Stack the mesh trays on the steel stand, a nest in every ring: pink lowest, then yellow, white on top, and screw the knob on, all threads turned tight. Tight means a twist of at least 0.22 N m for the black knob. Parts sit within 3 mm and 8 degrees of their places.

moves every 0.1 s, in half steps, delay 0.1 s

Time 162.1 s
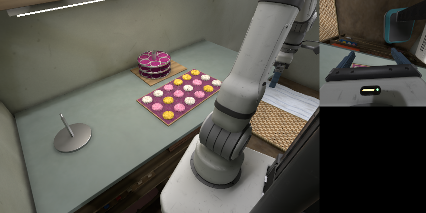C542 R613616412500600499447499415110e560508355

hold
B497500502
B488500508
B477500516
B467499526
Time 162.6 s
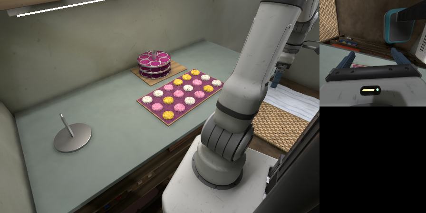C542 R615616411500600499447499415110e561508354

R501500499 B460499535
B456498540
B455498542
B459497540
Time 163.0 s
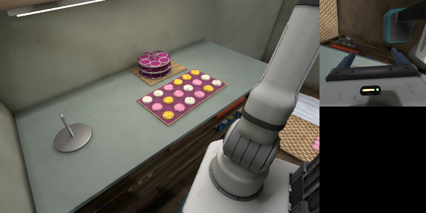C542 R624616406500600499454499411110e575508345

R499500501 B466497535
R499500501 B476496525
R499500501 B487495510
B493494497
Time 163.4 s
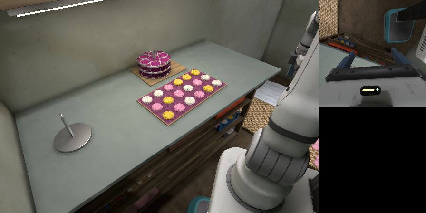C542 R627616404500600499460499408110e582508339

R499500501 B490494486
B480494473
R506500497 B471495457
R506500497 B463497438
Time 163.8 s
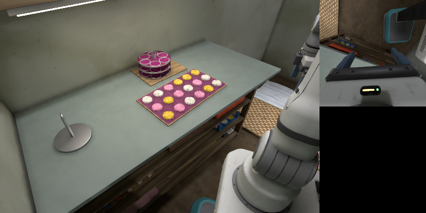C542 R632616402500600499460499408110e586508338

B456499421
B451501410
B449502405
R503500500 B449503404
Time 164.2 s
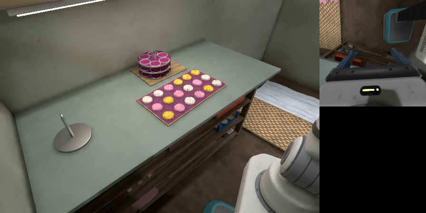C542 R662616386500600499448499414110e609508328

B450506407
B455507415
R497500500 B463507426
B470510448
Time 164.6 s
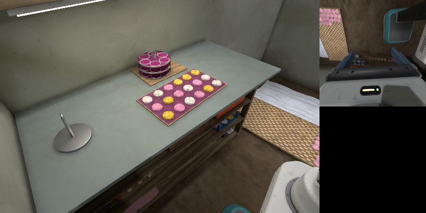C542 R691616366499600500434499424110e627508319

R496498499 B479512472
B489513490
R496500507 B500514500
R496500504 B511515494
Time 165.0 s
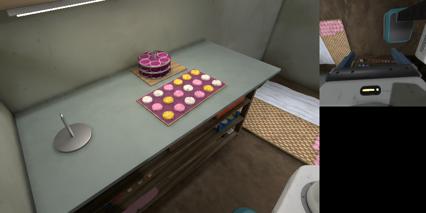C542 R704616355499600500428499430110e638508312

B523514476
R499500501 B534512452
R499500501 B543510431
R499500499 B550508415
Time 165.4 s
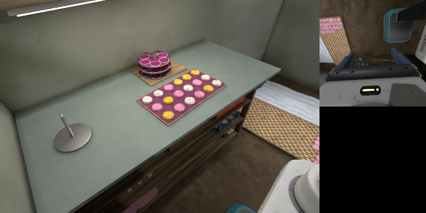C542 R697616362499600500428499431110e632508318

B555506403
R503500500 B557505395
B556504394
R501500499500502500500 B553503394
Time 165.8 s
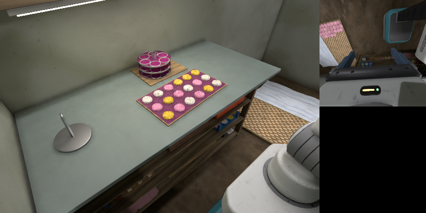C542 R692616367499600500420499440110e622508332

B547502399
B538502410
B528502423
B516501441
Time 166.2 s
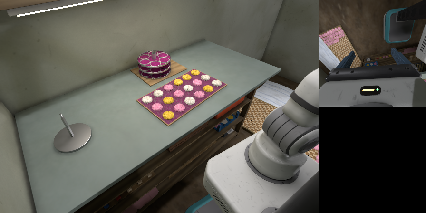C542 R690616367499600500411499454110e615508344

R501500501 B508501462
R500500500500498500500 B510500483
B521499502
R496500507 B533500518
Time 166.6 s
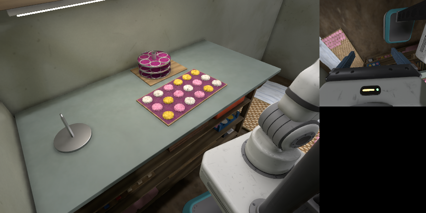C542 R690616365499600500409499459110e614508347

B542500532
R499500504 B549500543
B553501552
B553501556
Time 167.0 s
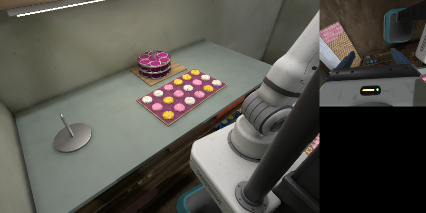C542 R677616392499600500413499451110e602508368

B549500554
R501500499 B542500549
B532500542
B520500532
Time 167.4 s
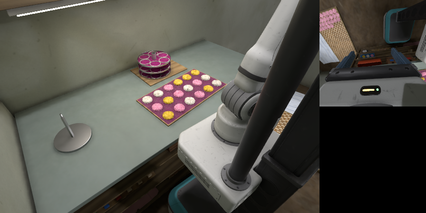C542 R663616415499600499417499444110e593508382

B508501520
hold
R501500496
hold
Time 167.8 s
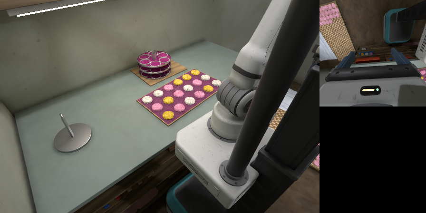C542 R660616421499600499420499441110e589508388

R499500501
hold
hold
hold
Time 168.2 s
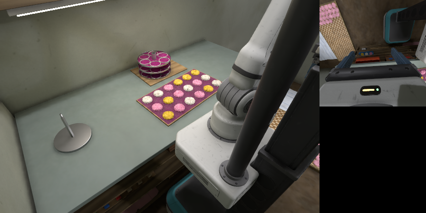C542 R660616421499600499420499440110e589508388

R499502501 B500500500
R497508503499496499500
R489518506497490497474
R466522523496480496500
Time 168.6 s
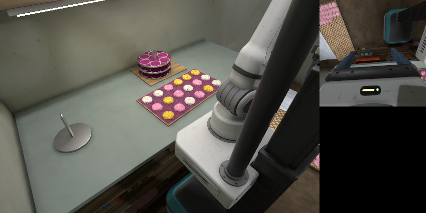C542 R659618422500600499422499438110e589508388

R441524538494474495500
R420522549494470495500
R410524554493468493500
R408524557494466492500
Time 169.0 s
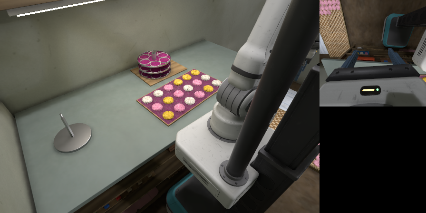C542 R647622429504600495433499425087e585507390

R406526558495466493500
R406526558495466493500
R408526559495466493500
R406524558497468492500
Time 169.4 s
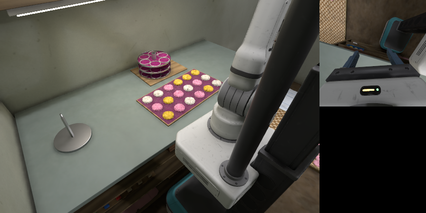C542 R626628442513599493456499410084e576506393

R406524558497468492500
R406524558497468492500
R405526560498466490500
R405526560500466492500
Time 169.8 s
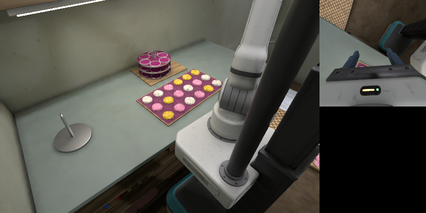C542 R609633452520598494475499403084e572507397

R405526560500466492500
R406526558500468492500
R405526560500468492500
R404526558501466493500
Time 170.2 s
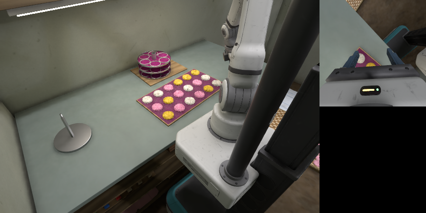C542 R590638464528596499498499400084e566508405

R405526560502466491500
R405524560502466491500
R405524560502466491500
R404526558502466491500
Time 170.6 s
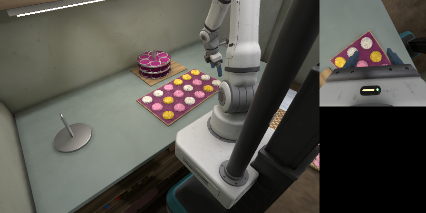C542 R570643476534594507522499402084e558512415

R406528555505468491500
R417528549504472493500
R434530540503478494500
R460526526503486497500
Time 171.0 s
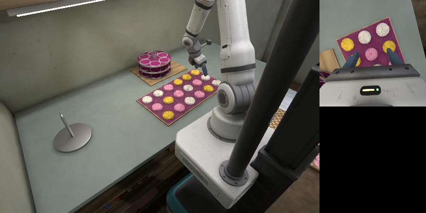C542 R552648486537591517542499409084e547518424

R479522514503492500500
R494512503501496501500
R499506501500498500500
hold
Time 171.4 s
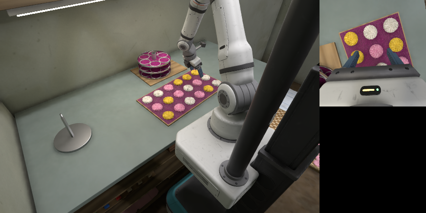C542 R548652489537591520547500412084e543521428

hold
hold
R503508497
R507520495500500500497
R512538492
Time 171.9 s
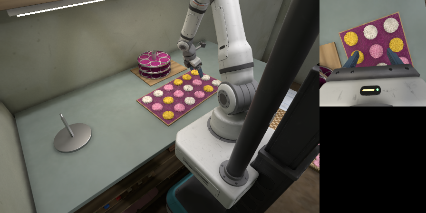C542 R548653489537591520547500412084e543521429

R515552492
R512554492500500500497
R508546494
R504532496500500500497
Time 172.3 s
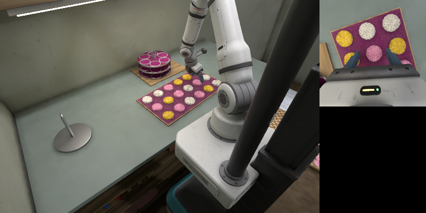C542 R551663487537591519547500412078e542527436

R501520499
R500510500500500500497
R500502500
R500498500500500500497
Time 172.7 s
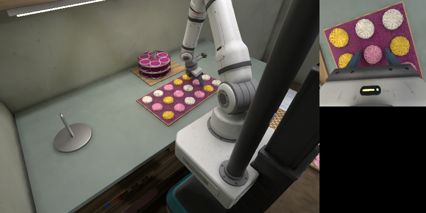C542 R551667487537591519547500412072e541529438

hold
R500500500500500500497
hold
R501500499500500500497
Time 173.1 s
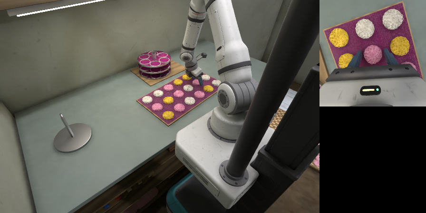C542 R551667487537591519547500412066e541529438

hold
R500500500500500500497
hold
R500500500500500500497
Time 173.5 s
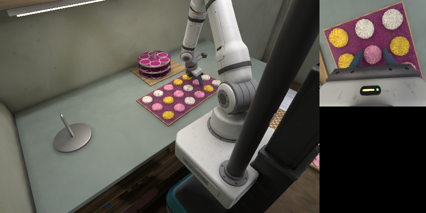C542 R551667486537591519547500412060e541529438

hold
R500498500500500500497
hold
R500500500500500500497
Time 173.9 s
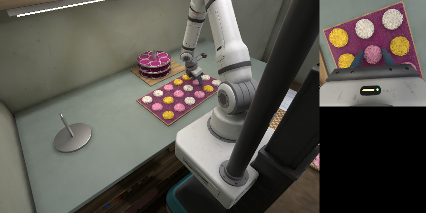C542 R551667487537591519547499412056e541529438

hold
R500500500500500500497
hold
R500498500500500500497
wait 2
R500500500500500500497
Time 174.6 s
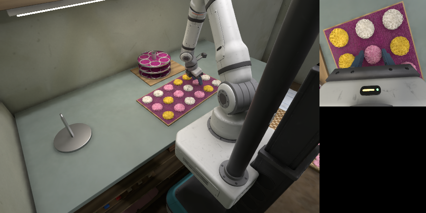C542 R551667487537591519547499412053e541529438

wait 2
R501486499
R500466500
R490436505
R475416510
R447414519
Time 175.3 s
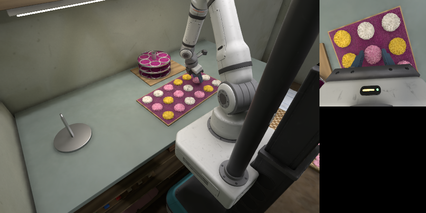C542 R551661487537591519547499412053e542525434

R422428529
R403448539500500500500
R396460543
R396466543
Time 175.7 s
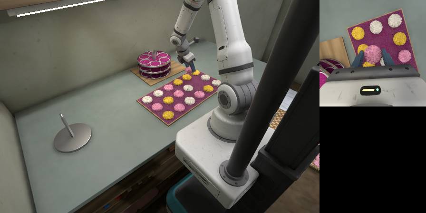C542 R534645493537591520547500412053e536522426

R394468542
R394466542
R394466542
R396466543
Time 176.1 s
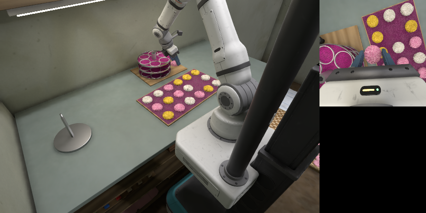C542 R515639501538591519547500412053e529525428

R396466543
R394466542
R396466540
R394470542
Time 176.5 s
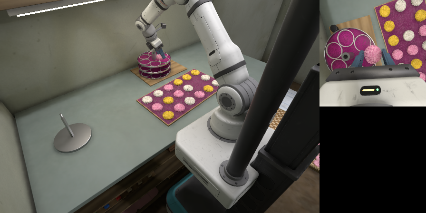C542 R494632509538591519547499412053e519533432

R397478542
R417508535
R442534525
R469542513
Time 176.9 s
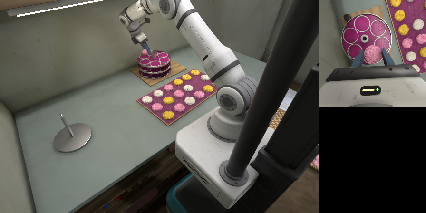C542 R473628517538591519547499412053e508547438

R486532506
R499516501
hold
R501500499
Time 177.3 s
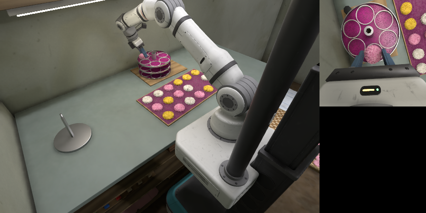C542 R469635519538591520547500412053e505553440

hold
R500500500
hold
hold
hold
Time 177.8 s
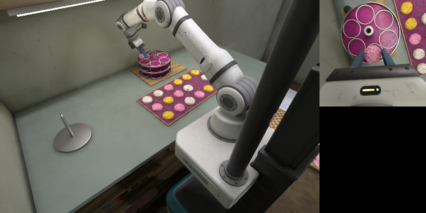C542 R469636519537591520547500412053e505553440

R504510498
R506522497
R508534497
R507538498
R504532498
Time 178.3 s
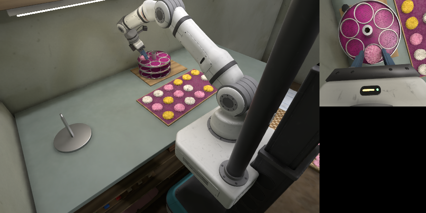C542 R470639519537591520547500412053e505554441

R500522500500500500508
hold
R500502500
hold
